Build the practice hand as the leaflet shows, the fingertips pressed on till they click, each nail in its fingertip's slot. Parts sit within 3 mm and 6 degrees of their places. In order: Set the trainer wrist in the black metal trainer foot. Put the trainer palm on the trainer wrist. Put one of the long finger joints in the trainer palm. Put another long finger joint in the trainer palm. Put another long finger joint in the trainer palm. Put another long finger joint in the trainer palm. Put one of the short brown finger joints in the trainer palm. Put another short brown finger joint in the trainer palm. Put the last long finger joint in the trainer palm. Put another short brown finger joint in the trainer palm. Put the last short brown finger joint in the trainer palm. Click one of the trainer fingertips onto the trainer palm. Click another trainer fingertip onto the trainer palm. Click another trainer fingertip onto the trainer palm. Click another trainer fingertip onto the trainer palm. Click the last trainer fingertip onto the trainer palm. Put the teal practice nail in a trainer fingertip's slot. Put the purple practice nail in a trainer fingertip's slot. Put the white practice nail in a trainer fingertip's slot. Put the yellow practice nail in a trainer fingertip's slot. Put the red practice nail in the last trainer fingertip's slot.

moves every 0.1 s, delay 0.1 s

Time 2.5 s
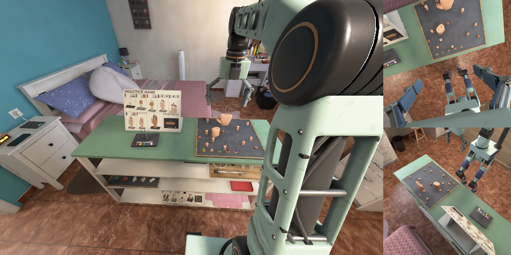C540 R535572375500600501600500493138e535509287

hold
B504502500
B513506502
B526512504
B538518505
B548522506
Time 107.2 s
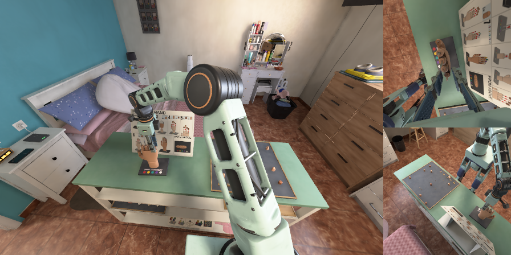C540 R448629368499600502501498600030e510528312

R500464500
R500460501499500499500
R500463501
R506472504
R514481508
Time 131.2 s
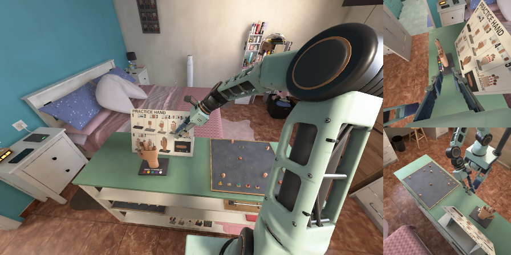C540 R488613373440580502500498600030e550515298

R554528506500500488500
R555529505500500488500
R555528505500500488500
R554528505500500488500
R554528505500500488500
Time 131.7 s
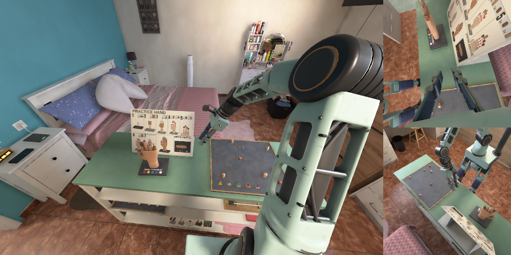C540 R519628376458591501500499600030e554519302

R553527506500500488500
R554527506500500487500
R553527505500499488500
R553526505500500488500
R555527505500500488500
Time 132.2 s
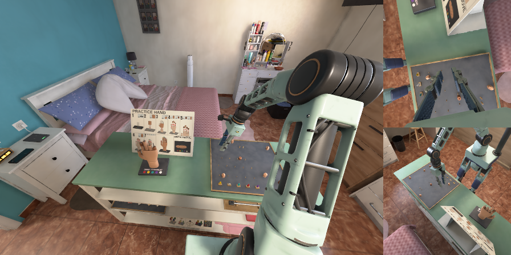C540 R548643380478598501499499600030e559525309

R553527505500500488500
R547526505500500489500
R539523505501500490500
R528520503501500493500
R516516501500500496500
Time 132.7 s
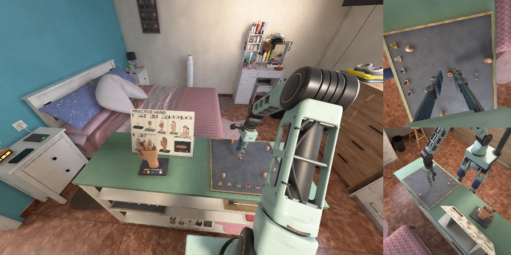C540 R574657382497600501499499600030e562532316

R507511501
hold
R500500500501500499500
hold
hold
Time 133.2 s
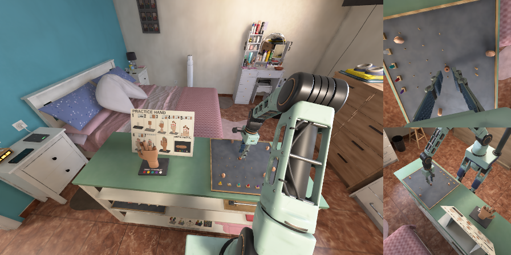C540 R577660383500600501499499600030e562534317

hold
R500508500
R500516500
R500522500500500499500
R500523500e497511511
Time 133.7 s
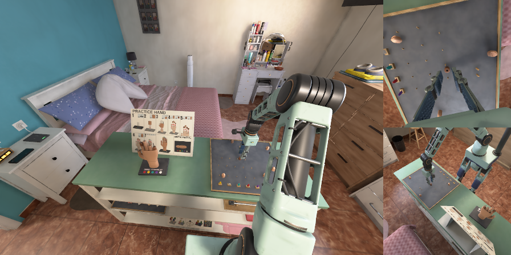C540 R577665383500600501499499600030e563537320

R499517500
R500509500501500500481
hold
hold
hold
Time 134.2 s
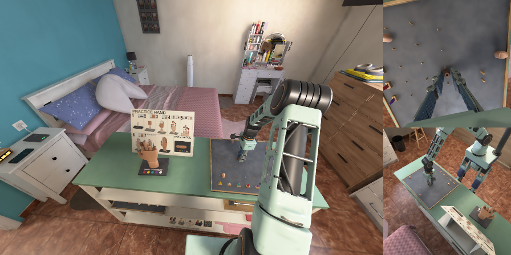C540 R577671383501600502499498600017e562539322

R500499500
R500493500
R500486500
R500478500
R498472500
